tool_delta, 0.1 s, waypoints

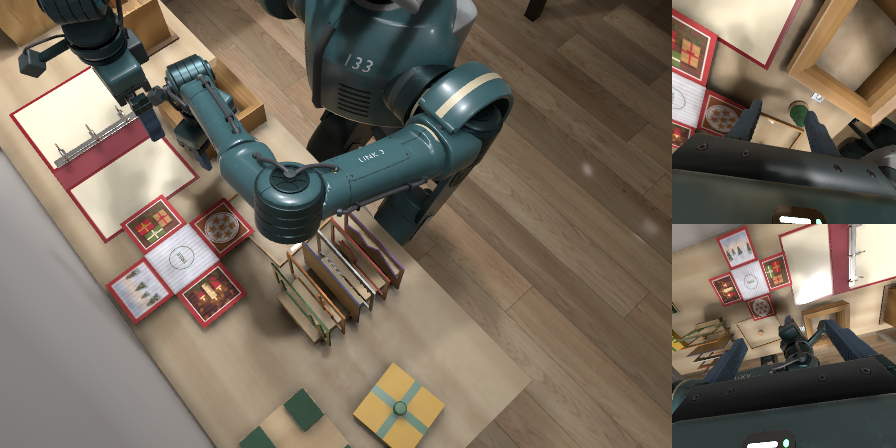R -297 674 492, 0 100 0, -62 0 79, 110. L -231 912 561, 0 100 0, 52 0 85, 60. Base. Camera 993, -1 91 41, 100 1 0

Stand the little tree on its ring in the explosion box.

R499500500 L500499500500500499500 B501499500
